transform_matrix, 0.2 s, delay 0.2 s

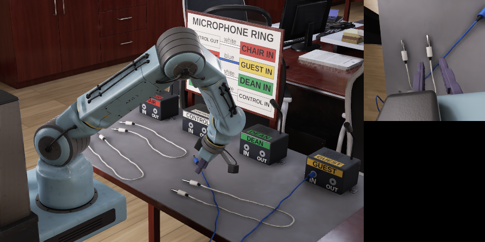R 415 -163 69, -11 40 -91, 96 26 0, 27. Base. Camera -639 -1116 814, 66 64 -39, 70 -71 1
matrix: -0.238 0.965 -0.111 0.415 0.877 0.263 0.403 -0.163 0.418 -0.002 -0.908 0.069; gripper: 0.027
base: 0.000 0.000 0.000

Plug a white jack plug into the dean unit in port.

matrix: -0.238 0.965 -0.111 0.414 0.877 0.263 0.402 -0.163 0.417 -0.002 -0.909 0.059
